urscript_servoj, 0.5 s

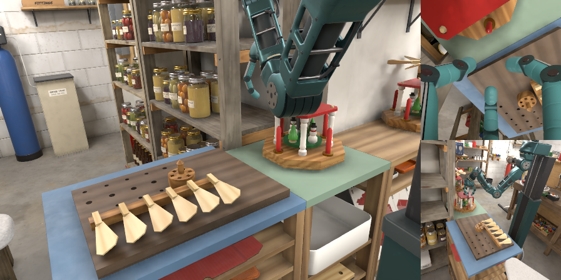R joints 9 29 110 -26 -105 -153, 514 -115 1019, 0 0 -100, -63 77 0, 44, tips 0 -30 153, 26 15 152, -26 15 153. Torso joints 722. Base. Camera -216 317 1213, 88 -30 -36, -35 -94 -6
servoj([0.1539, 0.5059, 1.9246, -0.4609, -1.8407, -2.6690])
rq_move(179)
set_thumb([0.000, -0.030, 0.153])
set_index([0.026, 0.015, 0.152])
set_middle([-0.026, 0.015, 0.153])
set_torso([0.722])
set_base([0.000, 0.000, 0.0000])

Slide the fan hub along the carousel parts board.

servoj([-0.1435, 0.3707, 1.9858, -0.5341, -1.8247, -2.5386])
rq_move(178)
set_base([0.000, 0.000, 0.0002])
